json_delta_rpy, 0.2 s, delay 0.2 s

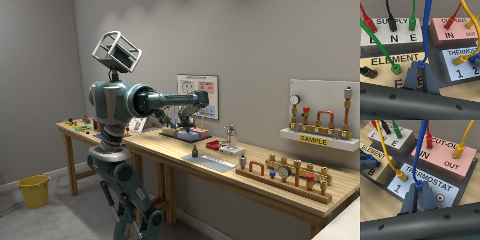R 532 -44 75, 56 44 -70, 63 -78 1, 12. L 534 101 75, 66 -25 -70, -36 -93 0, 12. Base. Camera -837 -1508 594, 65 73 -22, 74 -67 -4

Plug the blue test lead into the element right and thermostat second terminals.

{"right": {"position": {"x": 0.3, "y": 0.7, "z": 1.5}, "rotation": {"roll": 0.0, "pitch": 0.3, "yaw": 0.0}, "grip": 0.23}, "left": {"position": {"x": -0.4, "y": 0.0, "z": 0.9}, "rotation": {"roll": 0.0, "pitch": 0.3, "yaw": 0.0}, "grip": 0.23}}
